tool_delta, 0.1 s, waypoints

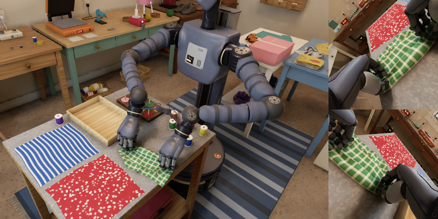R -88 730 715, 1 100 0, -33 1 -94, 7, tips 15 37 124, 21 59 125, 4 59 125, -13 56 122, -27 58 109. L 62 730 634, 1 100 0, 66 0 75, 9, tips 15 -37 123, 21 -59 124, 4 -61 124, -13 -58 122, -28 -59 109. Base. Camera 1525, 4 59 81, 100 -7 0

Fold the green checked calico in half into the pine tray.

R500499501500500500502t500499500i500501500m500500500r500502500l500502500 L500501502501501500505t500504501i500500500m500499501r500499500l500500500 B500500500
